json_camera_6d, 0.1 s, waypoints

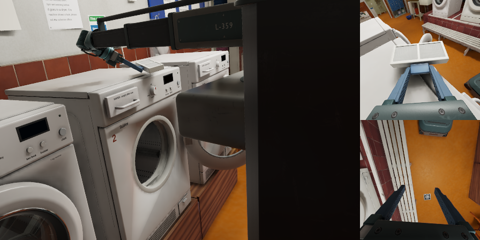R 945 -145 897, 10 95 31, -76 -13 63, 80. L -189 -228 1187, 74 34 58, 48 34 -81, 49. Camera 1344, -10 -95 -31
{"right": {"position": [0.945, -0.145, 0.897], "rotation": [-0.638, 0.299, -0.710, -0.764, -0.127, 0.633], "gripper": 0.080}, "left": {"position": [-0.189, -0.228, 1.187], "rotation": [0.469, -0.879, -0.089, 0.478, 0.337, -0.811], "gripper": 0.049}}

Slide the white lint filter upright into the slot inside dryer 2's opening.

{"right": {"position": [0.945, -0.145, 0.897], "rotation": [-0.637, 0.299, -0.710, -0.764, -0.128, 0.632], "gripper": 0.080}, "left": {"position": [-0.114, -0.222, 1.168], "rotation": [0.565, -0.798, -0.211, 0.351, 0.463, -0.814], "gripper": 0.039}}
